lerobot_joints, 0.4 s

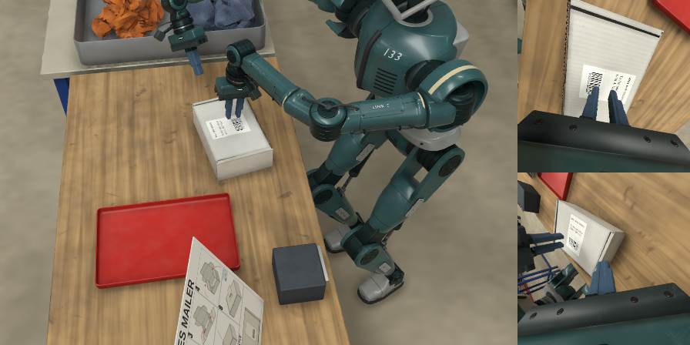R joints 84 66 -82 76 122 -88 -20, 485 -348 956, -4 58 -81, 49 -70 -53, 0. L joints 85 -16 -82 61 -107 94 -21, 459 -165 928, 14 -1 -99, 98 -11 14, 18. Torso joints 354. Base. Camera 947 946 2112, -29 -57 -77, -89 45 0
{"right_j1.pos": 83.6, "right_j2.pos": 65.6, "right_j3.pos": -81.6, "right_j4.pos": 76.2, "right_j5.pos": 122.4, "right_j6.pos": -88.0, "right_j7.pos": -19.9, "right_grip.pos": 0, "left_j1.pos": 84.7, "left_j2.pos": -16.3, "left_j3.pos": -81.7, "left_j4.pos": 61.1, "left_j5.pos": -106.8, "left_j6.pos": 93.5, "left_j7.pos": -20.7, "left_grip.pos": 17, "t1.pos": 354.4, "forward.pos": 0.0, "left.pos": 0.0, "turn_left.pos": 0.0}

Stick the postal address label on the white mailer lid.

{"right_j1.pos": 86.0, "right_j2.pos": 67.2, "right_j3.pos": -82.3, "right_j4.pos": 69.4, "right_j5.pos": 122.8, "right_j6.pos": -94.2, "right_j7.pos": -25.8, "right_grip.pos": 0, "left_j1.pos": 81.3, "left_j2.pos": -20.4, "left_j3.pos": -82.4, "left_j4.pos": 47.3, "left_j5.pos": -104.6, "left_j6.pos": 91.5, "left_j7.pos": -29.7, "left_grip.pos": 17, "t1.pos": 353.9, "forward.pos": 0.1, "left.pos": -0.1, "turn_left.pos": 0.0}
